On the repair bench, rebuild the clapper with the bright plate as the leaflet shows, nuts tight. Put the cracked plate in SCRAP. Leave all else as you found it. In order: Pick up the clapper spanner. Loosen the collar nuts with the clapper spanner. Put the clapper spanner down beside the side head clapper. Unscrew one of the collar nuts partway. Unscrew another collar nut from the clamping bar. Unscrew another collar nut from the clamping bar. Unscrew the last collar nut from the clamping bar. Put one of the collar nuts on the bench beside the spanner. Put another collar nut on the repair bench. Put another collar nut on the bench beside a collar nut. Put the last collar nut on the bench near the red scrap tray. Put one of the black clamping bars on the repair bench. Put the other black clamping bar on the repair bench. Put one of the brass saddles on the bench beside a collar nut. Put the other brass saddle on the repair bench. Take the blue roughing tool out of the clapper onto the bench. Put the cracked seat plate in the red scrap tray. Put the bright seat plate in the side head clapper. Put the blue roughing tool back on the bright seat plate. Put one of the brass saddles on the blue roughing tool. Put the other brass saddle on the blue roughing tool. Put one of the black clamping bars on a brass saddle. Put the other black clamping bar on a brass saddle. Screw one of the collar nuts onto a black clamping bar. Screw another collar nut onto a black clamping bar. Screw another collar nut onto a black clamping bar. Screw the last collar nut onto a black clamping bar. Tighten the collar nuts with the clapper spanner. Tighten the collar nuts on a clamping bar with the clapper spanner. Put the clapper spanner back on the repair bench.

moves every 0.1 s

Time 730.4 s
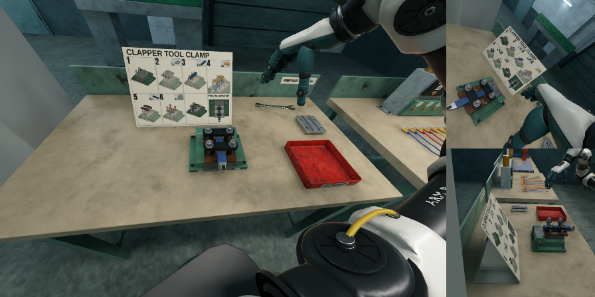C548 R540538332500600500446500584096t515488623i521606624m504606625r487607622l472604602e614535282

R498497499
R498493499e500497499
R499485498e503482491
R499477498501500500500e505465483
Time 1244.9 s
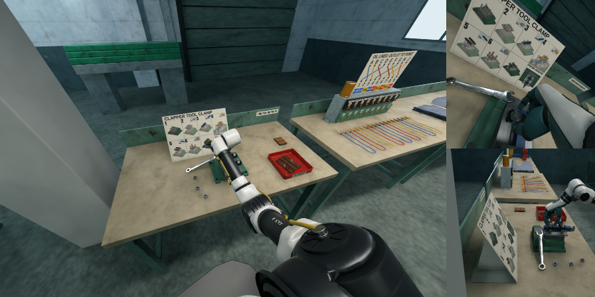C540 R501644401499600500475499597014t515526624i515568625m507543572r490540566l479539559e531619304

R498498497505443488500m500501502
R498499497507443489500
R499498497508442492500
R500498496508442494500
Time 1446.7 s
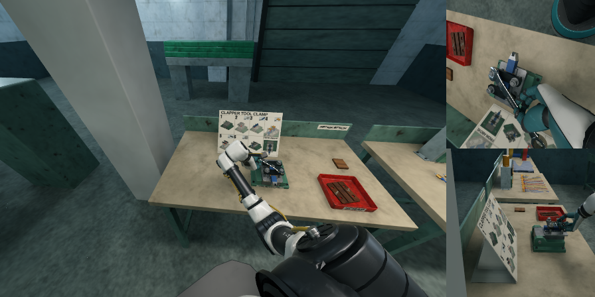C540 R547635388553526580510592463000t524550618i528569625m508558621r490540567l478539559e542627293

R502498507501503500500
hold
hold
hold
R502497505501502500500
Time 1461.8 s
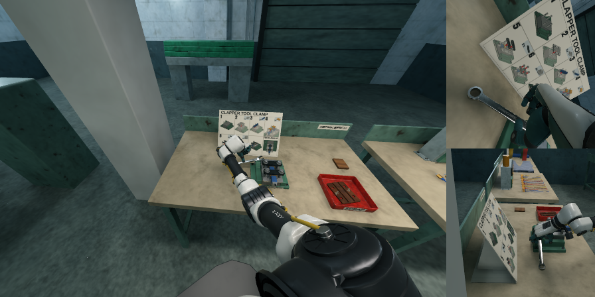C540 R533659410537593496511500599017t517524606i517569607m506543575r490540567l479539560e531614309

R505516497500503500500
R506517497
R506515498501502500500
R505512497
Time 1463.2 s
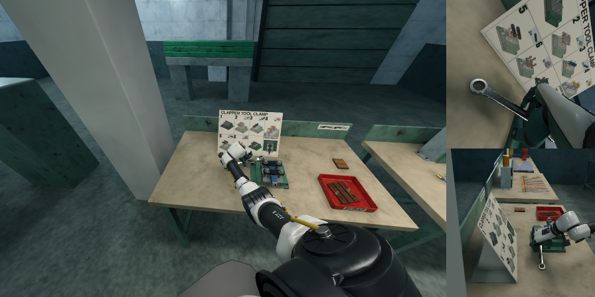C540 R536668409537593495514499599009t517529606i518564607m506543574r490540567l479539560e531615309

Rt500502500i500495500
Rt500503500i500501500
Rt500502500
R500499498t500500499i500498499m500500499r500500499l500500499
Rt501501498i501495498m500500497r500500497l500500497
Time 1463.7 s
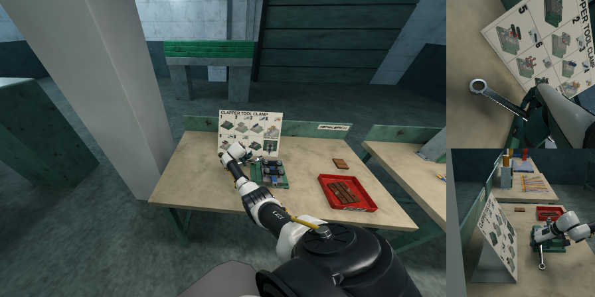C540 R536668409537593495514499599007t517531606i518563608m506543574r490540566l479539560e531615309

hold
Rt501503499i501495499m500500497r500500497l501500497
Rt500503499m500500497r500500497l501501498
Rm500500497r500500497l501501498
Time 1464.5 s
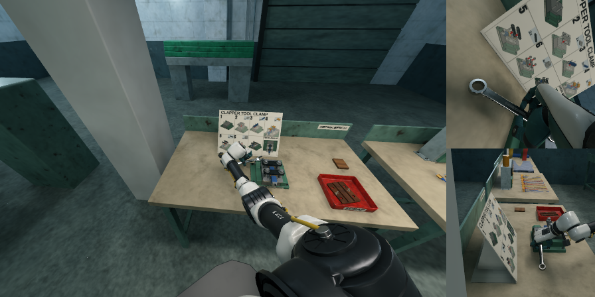C540 R536668409537593495514499599006t518532606i518562608m506544567r490540559l479540553e531615309

R500492499
R500488498
R499484498m500501499r499501499l500501499
R499482498
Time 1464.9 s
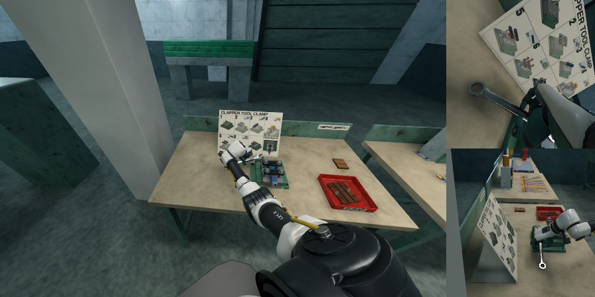C540 R536665409537593495514499599006t518531607i518561608m506544564r490541558l478541552e532615308

R500484499
R500488499r500501499
R500492499
hold
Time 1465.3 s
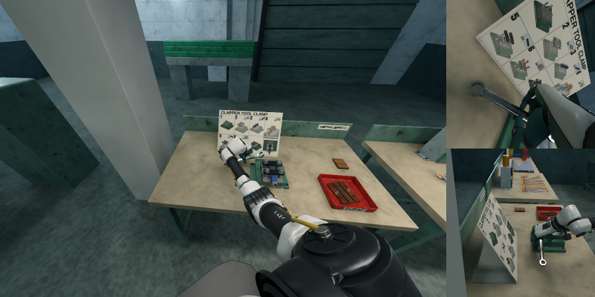C540 R536661409537593495514499599006t518531607i518561608m506544564r490542557l478542551e532615309

hold
hold
R502493498
R505487497500501501500
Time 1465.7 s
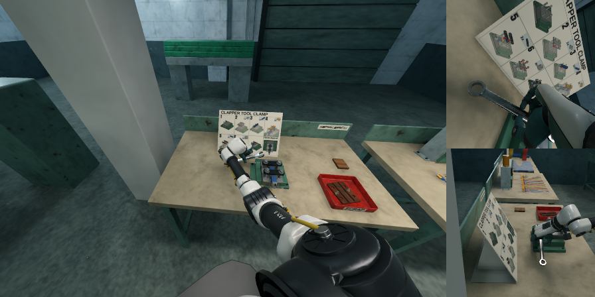C540 R537660409537593495514499599006t518531607i518561608m506544564r490542557l478542551e533615308

R510479496
R513473496500502502500
R517470496501503502500
R519469496501504503500
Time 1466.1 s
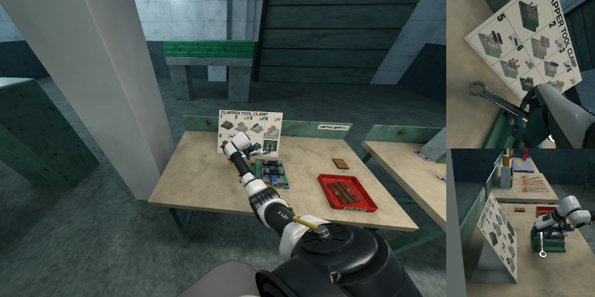C540 R541651408535594495516499599006t518531607i518561608m506544564r490542557l478542551e538615309

R520471494501504503500
R520472495501504503500
R522474494501504503500
R524475494500504503500
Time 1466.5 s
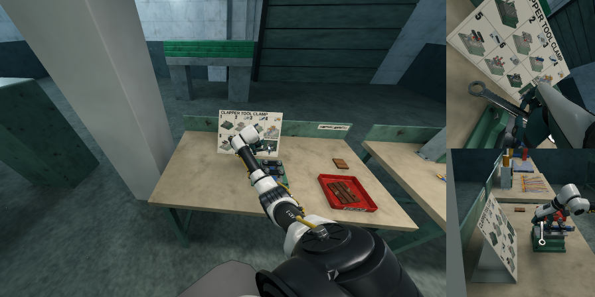C540 R549642407530595495522499598006t518531607i518561608m506544564r490542557l478542551e547614309

R526478494500505504500
R528481494501505504500
R530487493501505504500
R530491492501505504500
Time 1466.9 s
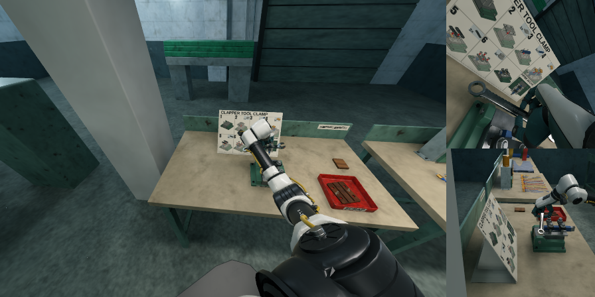C540 R560635405525597494528499596006t518531607i518561608m506544564r490542557l478542551e559611309

R531496492501506504500
R531499492501506504500
R531502493501506504500
R531504493502506505500
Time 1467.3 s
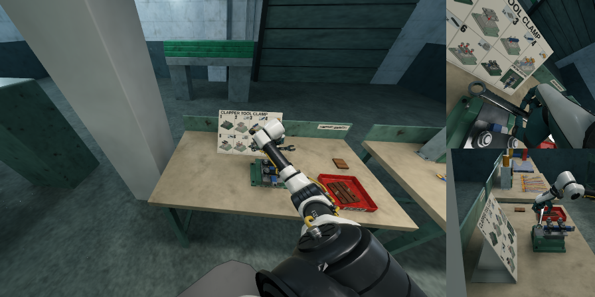C540 R572636402519598493535500594006t518531607i518561608m506544564r490542557l478542551e572607306

R531505492502506505500
R532504492502505505500
R532502492501505504500
R531500493501505504500
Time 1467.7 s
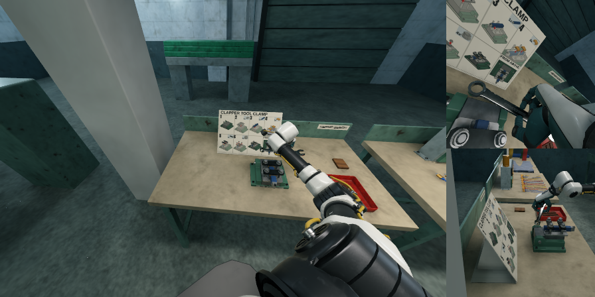C540 R584638400512599494542501591006t518531607i518561608m506544564r490542557l478542551e586599301

R524498494501505503500
R516497496501503502500
R508497497500502501500
hold
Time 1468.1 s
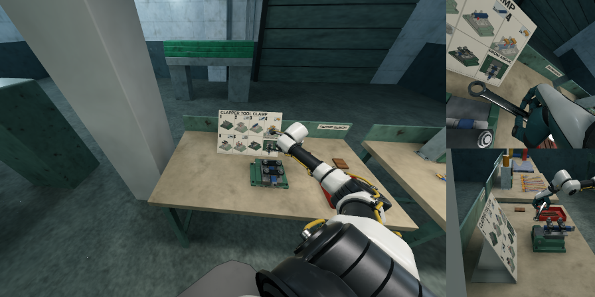C540 R591639399508599494546501589006t518531607i518561608m506544564r490542557l478542551e593593299

hold
hold
hold
B499498501
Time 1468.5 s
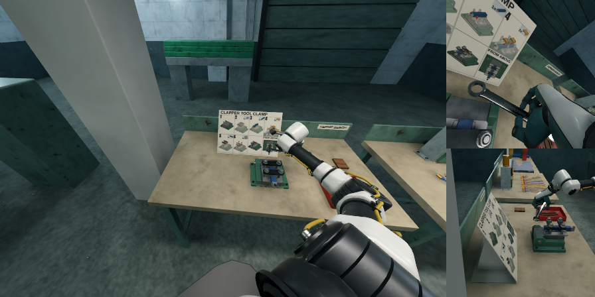C540 R592638399508599494547502588006t518531607i518561608m506544564r490542557l478542551e593593299

B498495502
B496491503
B495489504
B493486506
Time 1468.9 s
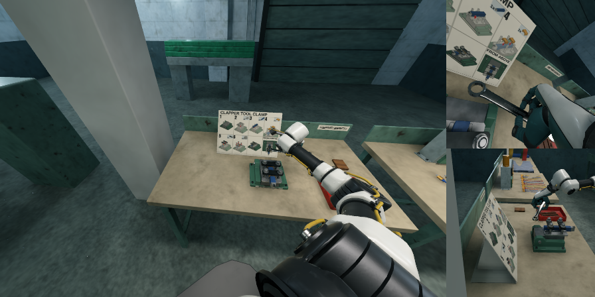C540 R592638399508599494547502588006t518531607i518561608m506544564r490542557l478542551e593593299

B492484507
B491481508
B490478508
B489476509
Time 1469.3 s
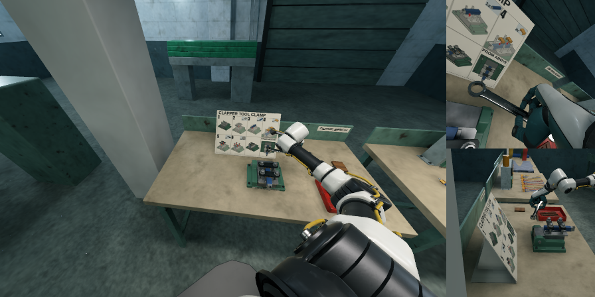C540 R592638399508599494547502588006t518531607i518561608m506544564r490542557l478542551e593593300

B488474511
B487471512
B486469512
B485468513
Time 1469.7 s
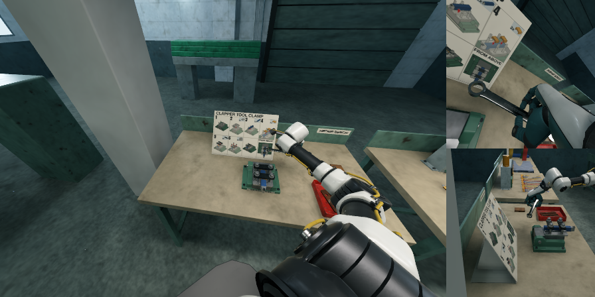C540 R592638399508599494547502588006t518531607i518561608m506544564r490542557l478542551e593593300

B484466514
B484465514
B483463515
B483462515
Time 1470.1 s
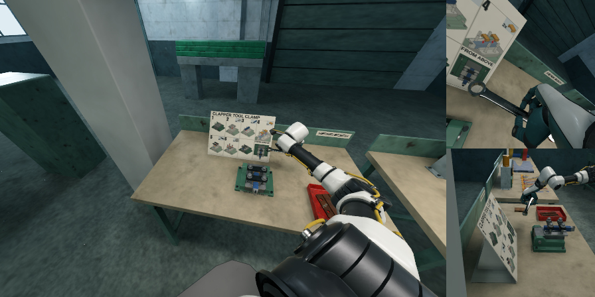C540 R592638399508599494547502588006t518531607i518561608m506544564r490542557l478542551e593593300

R499497499 B482460516
B482459516
Rt499502498i501495497 B481459517
B481459516
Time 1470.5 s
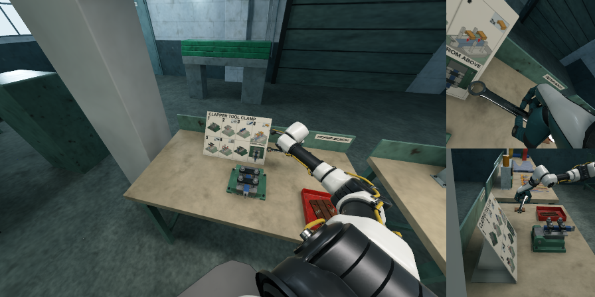C540 R592638399508599494547502588006t518531607i518561608m506544564r490542557l478542551e593593299

B481459516
R498497498501500500500 B481458517
B481459517
B482459516
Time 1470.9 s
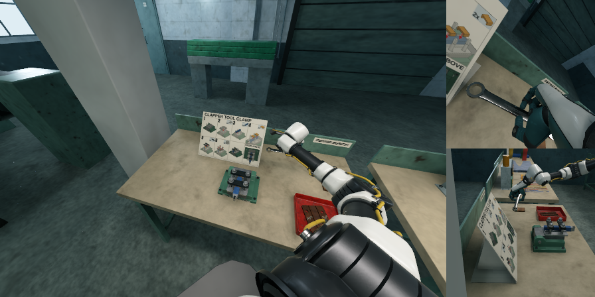C540 R592638399508600494547501588006t517531607i519561607m506544564r490542557l478542551e594592299

B482460516
B482460516
B482461516
B483462515
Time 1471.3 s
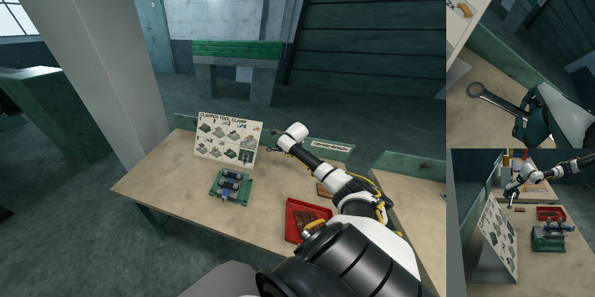C540 R592638399508600494547501588006t517531607i519561607m506544564r490542557l478542551e593592299

B484465514
B484466514
B485467513
B486468512
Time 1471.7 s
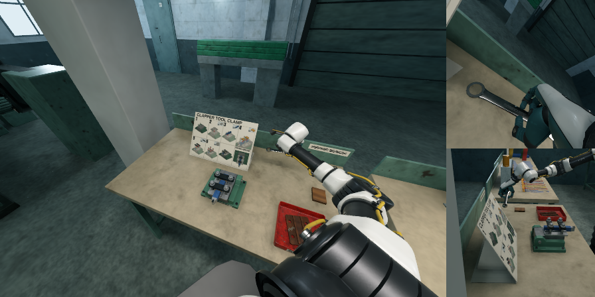C540 R591638399508600495547501588006t517531607i519561607m506544564r490542557l478542551e593592299

B487471512
B488474511
B488476510
B489478509
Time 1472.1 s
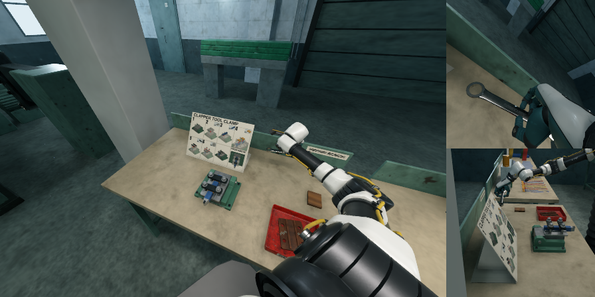C540 R591638399508600494547501588006t517531607i519561607m506544564r490542557l478542551e593592299

B491480508
B492482507
B493485506
B495489505
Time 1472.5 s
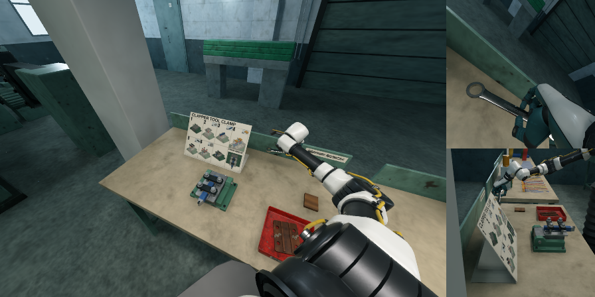C540 R591639399508600494547501588006t517531607i519561607m506544564r490542557l478542551e593592299

B496491503
B497494502
hold
hold
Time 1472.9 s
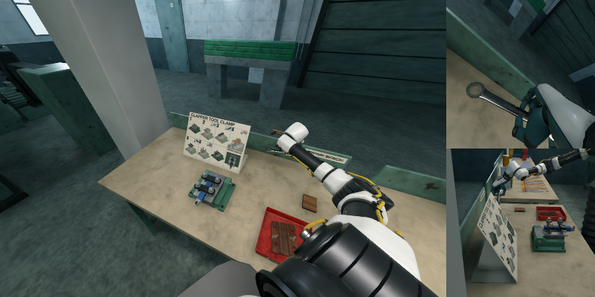C540 R591638399508600494547501588006t517531607i519561607m506544564r490542557l478542551e593592299

hold
hold
hold
hold
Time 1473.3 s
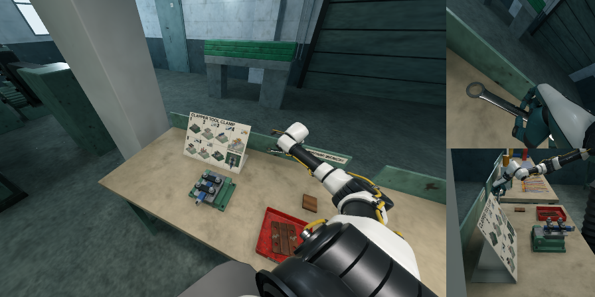C540 R592638399508600494547501588006t517531607i519561607m506544564r490542557l478542551e594592299

hold
hold
R499498498
R502503498
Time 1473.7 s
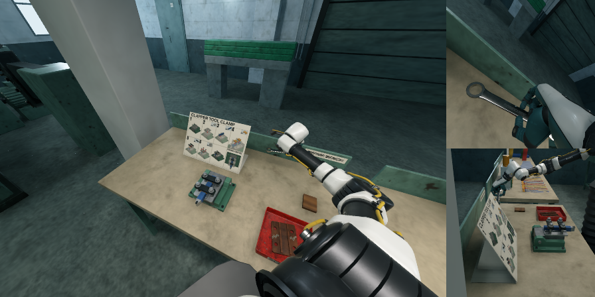C540 R592639399508600494547501588006t517531607i519561607m506544564r490542557l478542551e593592299

R505509498501501501500
R509518498501502502500
R513525498502503502500t500503498i500496498
R515529498502504502500
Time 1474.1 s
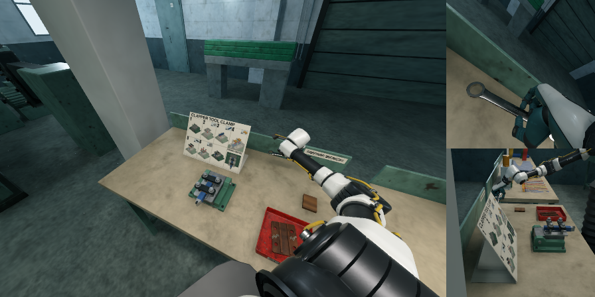C540 R596647399505600496549501587006t517531607i518561607m506544564r490542557l478542551e593595298

R515530498502504502500
R514529498502503502500
R514529498502503502500
R514529498502503502500
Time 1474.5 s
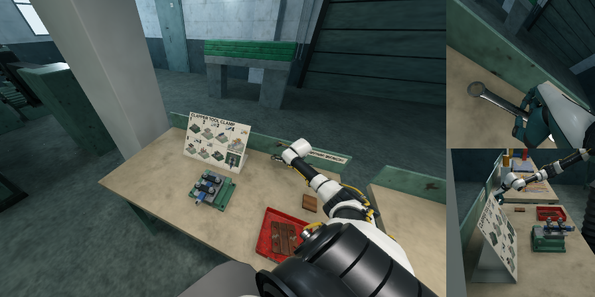C540 R602660398502600498553501585006t518531607i518561607m506544564r490542557l478542551e589600297

R514527498502503502500
R511522498502503501500
R508515498502502500500
R504507498
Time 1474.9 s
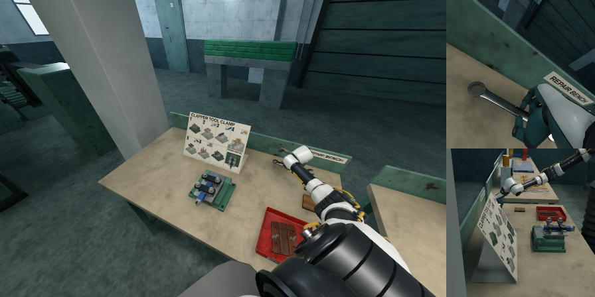C540 R606669398500600500556500583006t517531607i518561607m506544564r490542557l478542551e584604298

hold
R499497499
hold
hold
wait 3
